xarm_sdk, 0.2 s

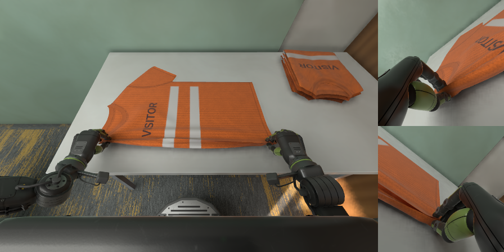R 356 -301 827, 54 0 -84, 84 0 54, 0, tips 17 34 123, 21 50 126, 3 47 125, -12 47 121, -28 85 110. L 360 308 826, 54 -1 -84, -84 0 -54, 0, tips 17 -37 125, 22 -52 126, 9 -53 126, -13 -48 122, -28 -49 110. Base. Head 0 56. Camera 90 1 1319, 56 0 -83, 0 -100 0
right.set_servo_cartesian([355.6, -301.1, 826.8, 147.5, -0.1, 89.8])
right.set_gripper_position(0)
right.move_thumb(16.9, 34.2, 123.3)
right.move_index(21.3, 50.4, 125.7)
right.move_middle(3.0, 46.7, 125.5)
right.move_ring(-12.4, 47.3, 121.2)
right.move_little(-27.6, 85.2, 109.7)
left.set_servo_cartesian([359.9, 308.2, 826.5, -147.5, -0.1, -90.4])
left.set_gripper_position(0)
left.move_thumb(17.0, -37.2, 125.2)
left.move_index(21.9, -52.0, 126.2)
left.move_middle(9.0, -52.6, 126.4)
left.move_ring(-12.5, -47.7, 122.1)
left.move_little(-28.0, -49.4, 109.6)
base.move(0.0, 0.0, 0.0)
head.move(-0.1, 55.9)

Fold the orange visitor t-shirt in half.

right.set_servo_cartesian([355.5, -301.3, 826.8, 147.5, -0.1, 89.8])
right.move_thumb(20.1, 70.4, 104.6)
right.move_index(18.2, 25.3, 112.5)
right.move_middle(5.4, 36.4, 118.8)
right.move_ring(-12.4, 48.1, 121.1)
left.set_servo_cartesian([359.5, 308.4, 826.2, -147.6, -0.1, -90.3])
left.move_thumb(21.3, -79.8, 101.7)
left.move_index(18.0, -25.6, 113.0)
left.move_middle(4.9, -39.5, 119.0)
left.move_ring(-12.4, -47.3, 121.9)
left.move_little(-28.0, -49.3, 109.6)
base.move(0.0, -0.2, 0.0)
